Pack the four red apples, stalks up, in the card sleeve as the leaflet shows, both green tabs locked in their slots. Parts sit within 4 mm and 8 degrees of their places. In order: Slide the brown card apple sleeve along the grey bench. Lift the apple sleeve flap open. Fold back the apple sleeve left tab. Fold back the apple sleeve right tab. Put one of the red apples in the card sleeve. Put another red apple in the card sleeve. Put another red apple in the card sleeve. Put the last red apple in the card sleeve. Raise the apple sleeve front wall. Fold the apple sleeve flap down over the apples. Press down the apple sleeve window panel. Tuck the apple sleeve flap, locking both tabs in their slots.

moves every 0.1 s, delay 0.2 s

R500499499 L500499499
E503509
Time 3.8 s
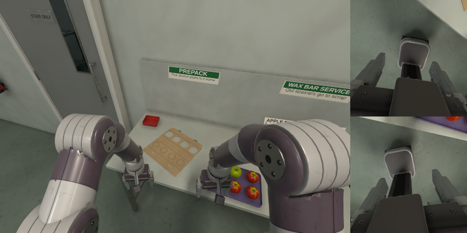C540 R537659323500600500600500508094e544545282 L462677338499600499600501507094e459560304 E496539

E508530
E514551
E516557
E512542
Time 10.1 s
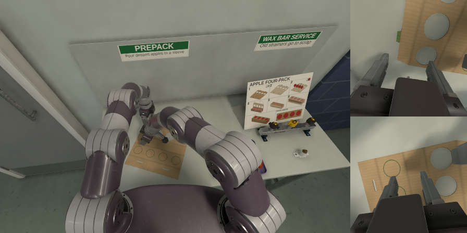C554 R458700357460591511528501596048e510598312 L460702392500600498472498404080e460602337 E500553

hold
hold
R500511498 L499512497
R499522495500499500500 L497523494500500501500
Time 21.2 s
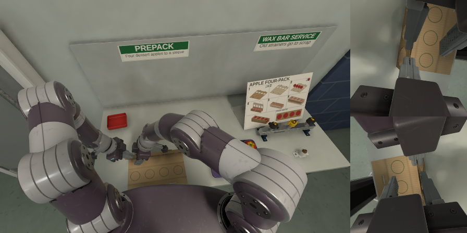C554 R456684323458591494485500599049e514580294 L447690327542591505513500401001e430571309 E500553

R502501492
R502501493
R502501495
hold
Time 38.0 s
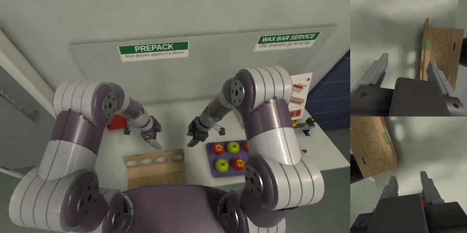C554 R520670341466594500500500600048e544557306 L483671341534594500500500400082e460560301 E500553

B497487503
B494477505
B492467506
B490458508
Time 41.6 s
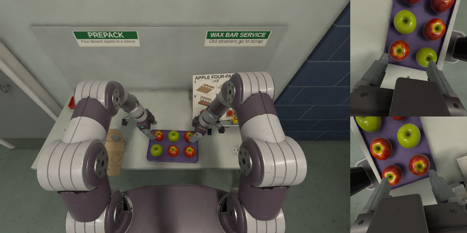C554 R527686361467594508528501596082e548573321 L471686364534594499501499400082e453580321 E500553

R501499500501501500500 L499499500
R500498498
hold
hold
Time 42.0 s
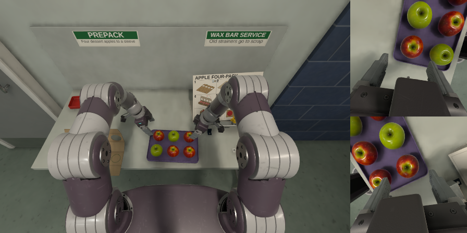C554 R528688365468594511533500594082e548575322 L469688369534594500501500400082e452582322 E500553

hold
hold
L500499499
hold
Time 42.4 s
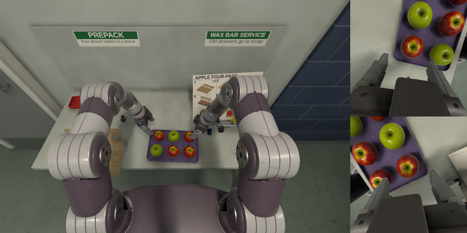C554 R528688365468594511533500594082e548575322 L469688369534594500501500400082e452582322 E500553

L500499500
hold
hold
R496517498501500500500 L508515493500500499500
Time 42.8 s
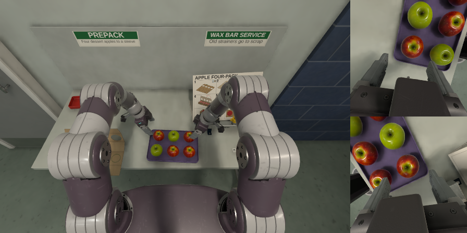C554 R528688365468594511533500594082e548575322 L469688369534594500501500400082e452582322 E500553

R491534498 L515532488
R488542500 L518542491
R488539502 L516540497
R490531502 L512532498
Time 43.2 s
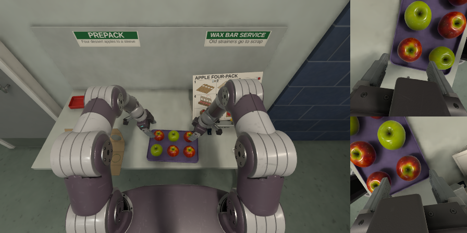C554 R526697365468594511533500594082e546585326 L473697367535594500501500400082e455590325 E500553

R493519501 L508521498
R496508500 L504509498
R499502499
L500499499
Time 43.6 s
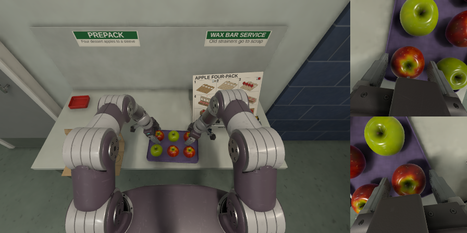C554 R522709366468594511533500594082e543593327 L477710366535594500501500400082e457598326 E500553

hold
R500500499500500500497 L500500500500499500497
hold
R500499499500500500497 L500499499500500500497
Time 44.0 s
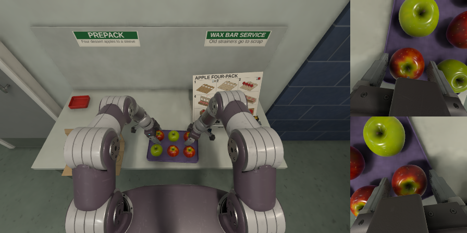C554 R522709366468594512533500594082e544594328 L477710366535594500501500400082e457598327 E500553

R500499499500500500497
R500499499500500500497 L500499499500500500497
R500499499500500500497
R500499499500500500497 L500499499500500500497
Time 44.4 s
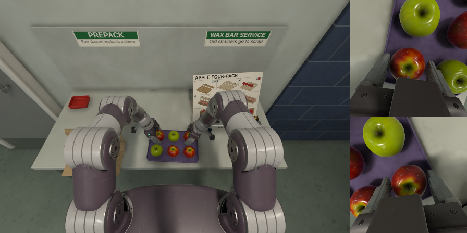C554 R522709366468594512533500594075e544594328 L477710366535594500501500400073e457598327 E500553

R500499498500500500497
R500499498500500500497 L500499499500500500497
R500499499500500500497
R500499499500500500497 L500499499500500500497
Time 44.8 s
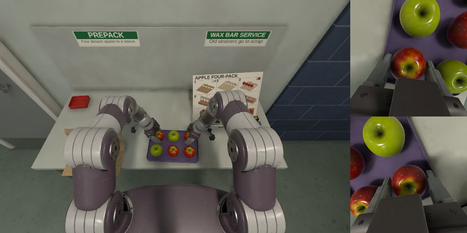C554 R522709366468594511533500594069e543593328 L477710366535594500501500400067e457598327 E500553

R500499499501500500497
L500499499500500500497
R500499499500500500497 L500499499500500500497
R500500499500500500497 L500499499500500500497
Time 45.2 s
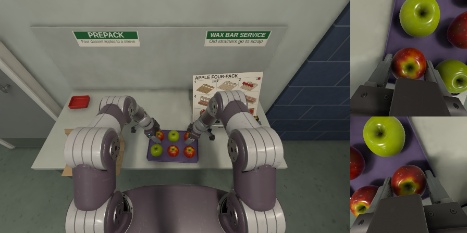C554 R522709366468594512533499594066e543593327 L477710366535594500501500400066e457598327 E500553

R500499499500500500497 L500499499500500500497
R500498499500500500497 L500497499500500500497
R500488499500500500497 L500487499
R500475499 L501475499501500500497
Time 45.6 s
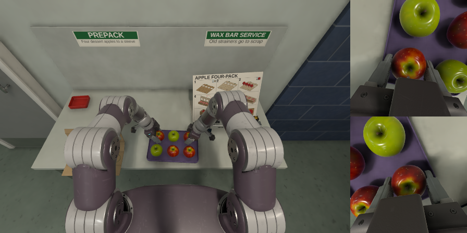C554 R522709366468594512533500594066e543593328 L477710366535594500501499400066e457598327 E500553

R500461497500500500497 L501461496
R500454492500499500500 L502453490
R498460475500491500500 L506459473
R496473457500482500500 L510472454
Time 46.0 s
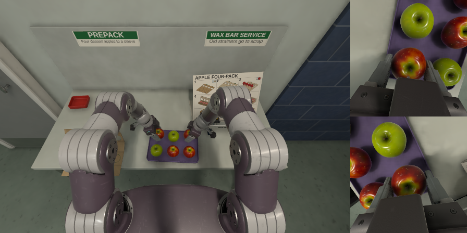C554 R522698365468594512533500594066e544581323 L478698365535594501502501400066e457585322 E500553

R495481445500477500500 L511481443
R495486444499477500500 L511486444499501500500
R497492463499485501500 L507492464
R499497486
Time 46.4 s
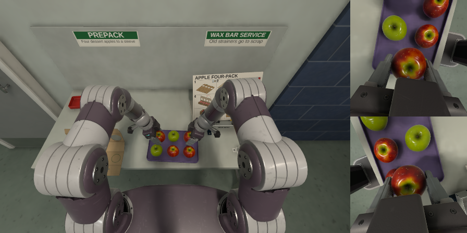C554 R520687348466594504508499600066e543570313 L482687347535594502502501400066e460572308 E500553

L500500499
hold
hold
Re499498505 Le500500499
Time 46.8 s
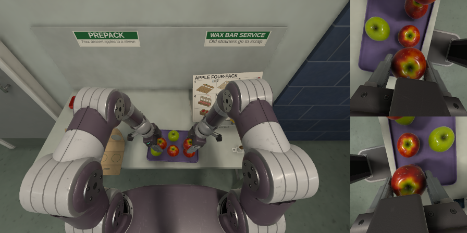C554 R520686342465594500500499600066e543569312 L483686341535594500501500400066e460571307 E500553

hold
R500499499
B500502500
B499509500
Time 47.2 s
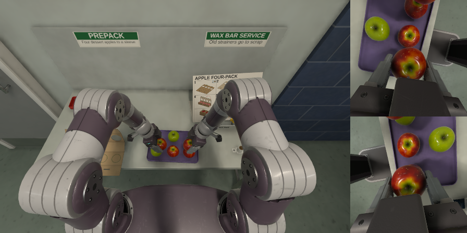C554 R520687342465594500500500600066e543570313 L483686341535594500501500400066e460572307 E500553

B498518500
B497528500
B497537500
B496546500
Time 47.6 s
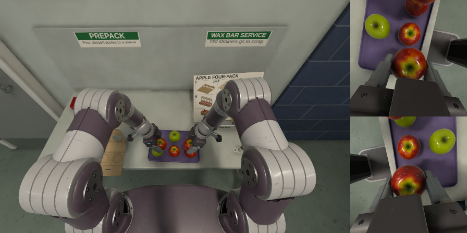C554 R519687341465594500500500600066e539569312 L482686341534594500501500400066e456572306 E500553

B495554501
B494558501
B494563500
B494567500
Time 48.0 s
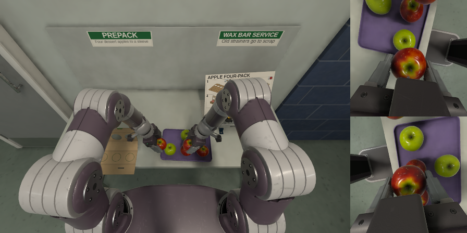C554 R519687341465594500500500600066e539569312 L483686341535594500501500400066e456572306 E500553

B493569501
B493570501
B493569500
B494566500
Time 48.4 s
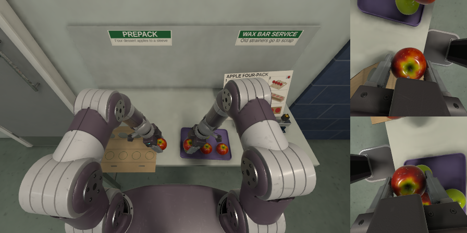C554 R519687341465594500500500600066e539569312 L483686341535594500501500400066e456572306 E500553

B494562501
B495557501
B495552500
B496544500
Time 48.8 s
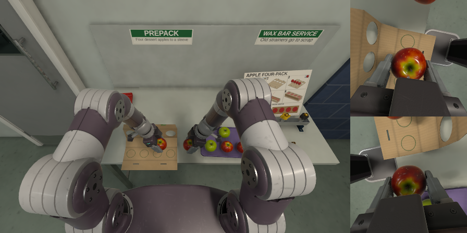C554 R520687342466594500500500600066e541569313 L483686341535594500501500400066e458572306 E500553

B496535500
B497526500
B498517500
B500508501
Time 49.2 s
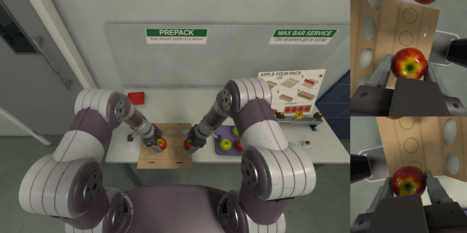C554 R521686342466594500500500600066e544569313 L484686341535594500501500400066e461572306 E500553

hold
hold
hold
hold
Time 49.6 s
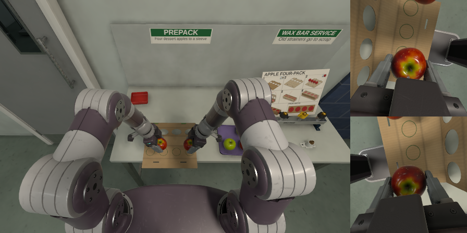C554 R520687342465594500500500600066e544569313 L483686341535594500501500400066e461572307 E500553

hold
hold
hold
hold
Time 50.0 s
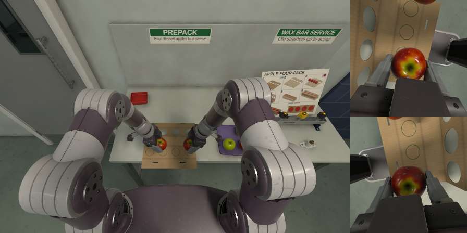C554 R520686342465594500500500600066e543569313 L483686341535594500501500400066e460572307 E500553

R505513507 L503514504
R508525514500499500500 L505527507500501501500
R507519512 L503522506
R503506505
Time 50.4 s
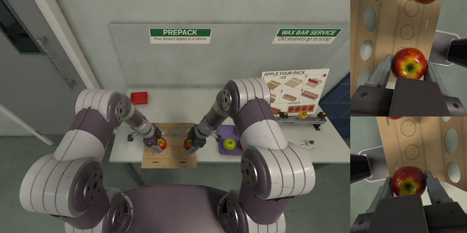C554 R521690344465594500499500600066e544575318 L484690343535594500501500400066e461577311 E500553

L500499498
hold
hold
hold
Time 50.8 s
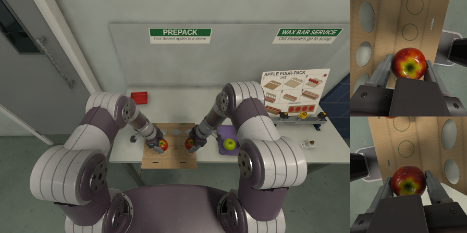C554 R522694346465594500499500600066e545576317 L484694343534594500500500400066e461579310 E500553

R500510501499501499500 L501505503499500493500
R499520501 L502511504498500487500
R498526501 L501517504498500488500
R499526500 L500521502499500492500
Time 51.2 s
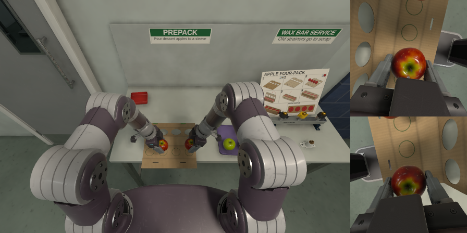C554 R522697346466594499499501600066e544580320 L485696344540592499500499400066e458583313 E500553

R501523499 L500526500499500496500
R501519499 L500527499
R501513499 L500521499
R500507499 L499512499
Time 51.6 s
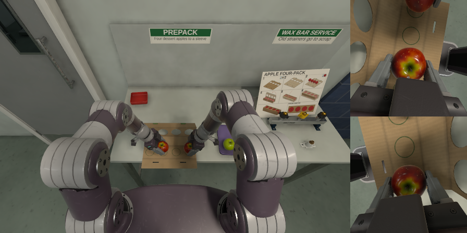C554 R522708346466594499500501600066e544590322 L485706345549587496499496400066e457595316 E500553

R500503499 L499504499
L500502498
hold
R500501499
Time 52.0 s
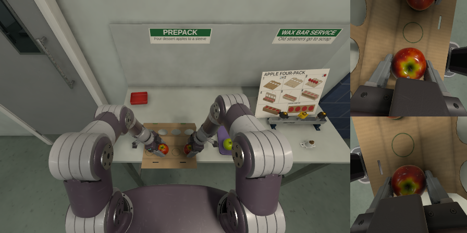C554 R521711347466594500500500600066e544592323 L485711346549587497500497400066e456598317 E500553

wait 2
R500499499 L499500498
R500498499 L499499498
R499497500 L498499498
R499498500 L498499497500500500500
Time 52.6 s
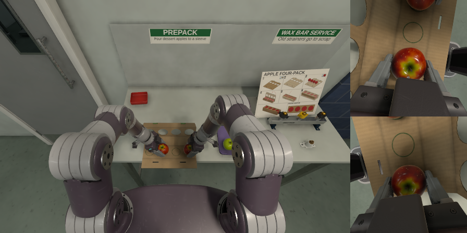C554 R521711347466594500500500600066e544592323 L485711345549587497500497400066e456598317 E500553

R499500499 L498500497
R500501498 L499502498
R500501499
hold
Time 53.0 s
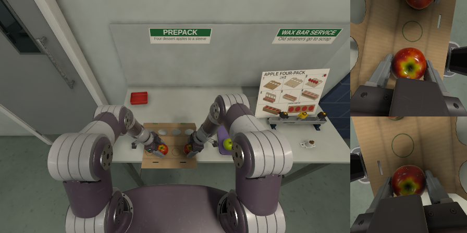C554 R521711347466594499500500600066e543592323 L484711345549587497500497400066e456598317 E500553

hold
L500500500500500501500
L500499500500500503500
L500498500501500507500
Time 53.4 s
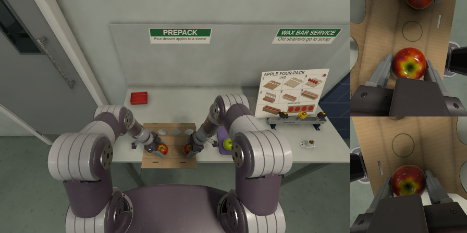C554 R521711347466594500500500600066e543592323 L484711345549587497500497400066e456598317 E500553

L501498500502500510500
L501498500502500510500
L501500499502500508500
L501501500
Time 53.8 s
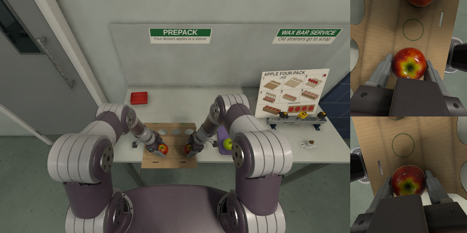C554 R521711347466594499500501600066e543592323 L484710346540592499500499400066e460594317 E500553

L500501500
L500501499500500500500
L500501499
hold
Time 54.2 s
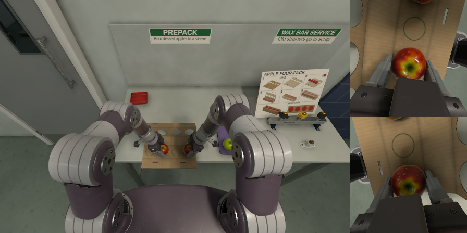C554 R521711347466594499500501600066e543592323 L485711346535594500500500400066e462594316 E500553

hold
R500501499500500500516 L500501499500500500516
hold
hold
hold
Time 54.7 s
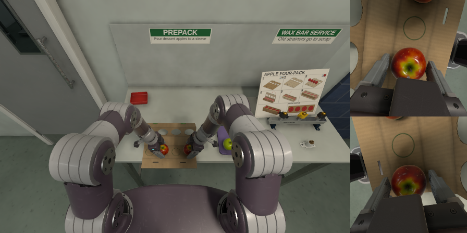C554 R521711347466594499500501600082e543592323 L485712345535594500500500400082e462594316 E500553

R503491499 L497491499
R508477499 L492478499
R510466498 L490467499
R508463496 L491464497
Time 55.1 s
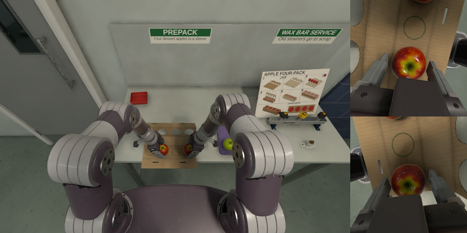C554 R523707346466594500500500600082e545588321 L483708345535594500500500400082e461591315 E500553

R500460492 L497461494
R488460486 L507457489
R485467486 L511464488
R491483491500500500500 L507481492
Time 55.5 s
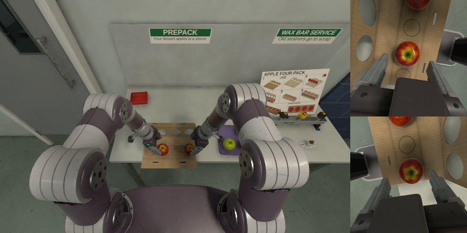C554 R523691344466594500500500600082e545574315 L482691343535594501500501400082e460576309 E500553

R497495496
hold
hold
B500498500
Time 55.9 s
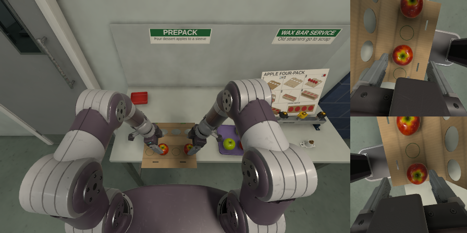C554 R520687342466594500500500600082e544570313 L484687342534594500500500400082e461573307 E500553

B500492500
B500482500
B500472500
B500464500
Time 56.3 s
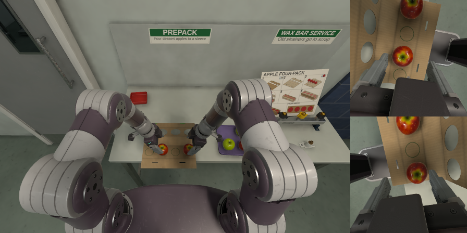C554 R521686342467594500500500600082e546570313 L485687342535594500500500400082e463572307 E500553

B501456500
B501448500
B500443500
B500438500
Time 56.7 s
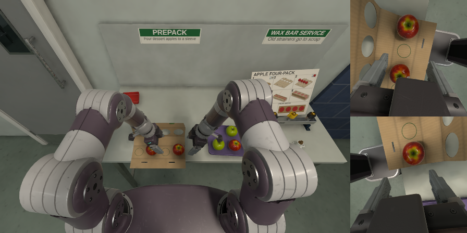C554 R521687342466594500500500600082e545570313 L484687342535594500500500400082e461573307 E500553

B501434500
B501431500
B500429500
B500430500
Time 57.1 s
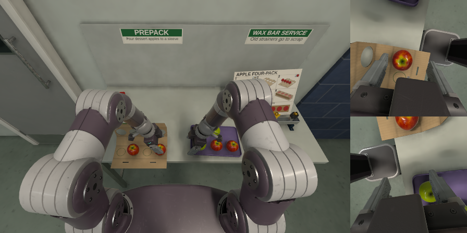C554 R521687342466594500500500600082e544570313 L484687342535594500500500400082e461573307 E500553

B501431500
B501433500
L499500499500499500500 B500437500
B500443500
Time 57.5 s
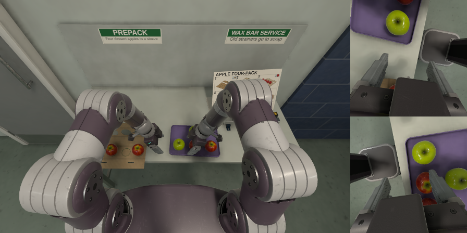C554 R520687342466594500500500600082e543570313 L484687342534594500500500400082e460573307 E500553

B500448500
B500456500
B500463500
B501471500
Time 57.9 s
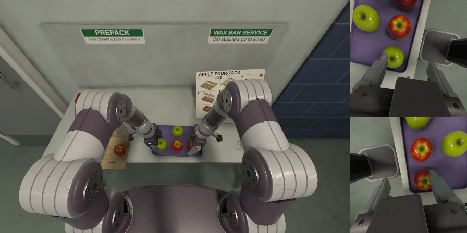C554 R520687342466594500500500600082e542570312 L483687342534594500501500400082e459573307 E500553

B501481500
L498499500 B500490500
hold
hold
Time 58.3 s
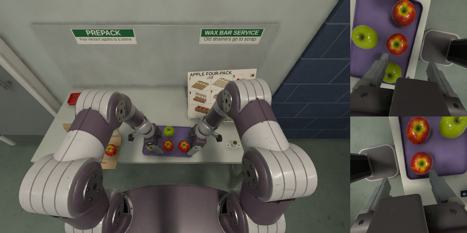C554 R520687342466594500500500600082e542570312 L483687342534594500501500400082e459573306 E500553

hold
hold
hold
R504503521 L504503522
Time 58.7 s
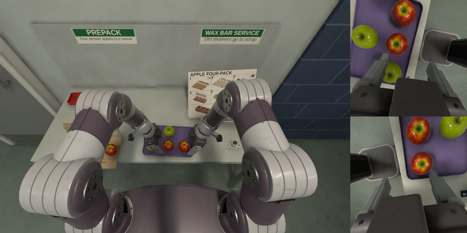C554 R521687342466594500500500600082e544570313 L484687342535594500501500400082e461572307 E500553

R506507538500499501500 L506506541
R505506531 L504506533
R503502513 L501502514
hold
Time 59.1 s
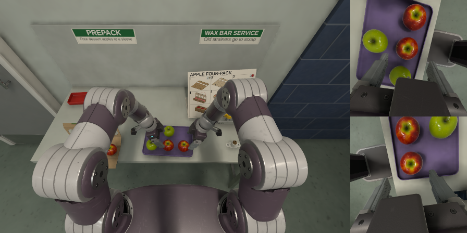C554 R522689352465594499499501600082e545574318 L485689353534594499501499400082e461577313 E500553

hold
hold
hold
R499501501
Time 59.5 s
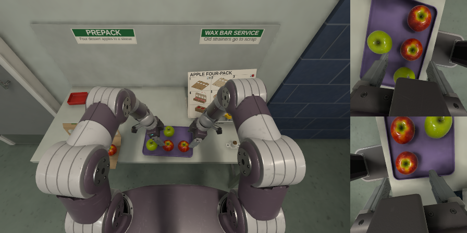C554 R522688353465594500499500600082e545574319 L485688354534594500501500400082e461577315 E500553

hold
hold
hold
R492515495501500500500 L505516492
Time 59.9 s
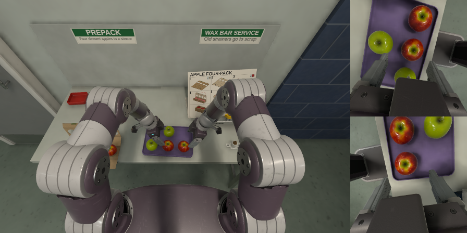C554 R522689352465594499499500600082e545575319 L485689354534594500501500400082e461577314 E500553

R484532492 L509534488
R482541494 L512543490
R485540497 L513541495
R489531498 L512532498
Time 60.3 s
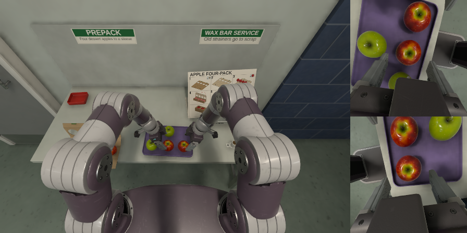C554 R517700351465594500499500600082e541584322 L488700351534594500501500400082e464586316 E500553

R492520498 L508521498
R496509499501500499500 L504509499
R499502499
L500500499
